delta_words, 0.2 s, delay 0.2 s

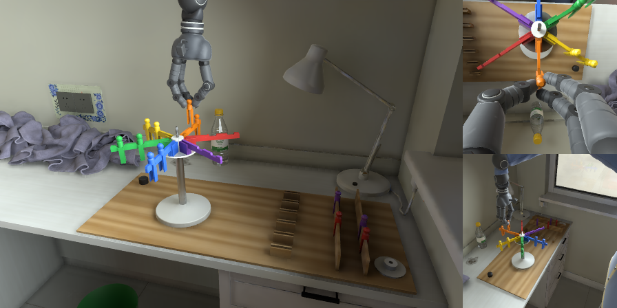R -117 241 906, -7 100 -5, -95 -5 32, 1, tips 0 -14 176, 15 15 178, -15 4 175. Base. Camera 558, -1 41 91, 100 1 0

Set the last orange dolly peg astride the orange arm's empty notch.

R down 21 tipnear 1 ccw 1 tipleft 1 close 1t500505498i500489496m500501500 B500500500
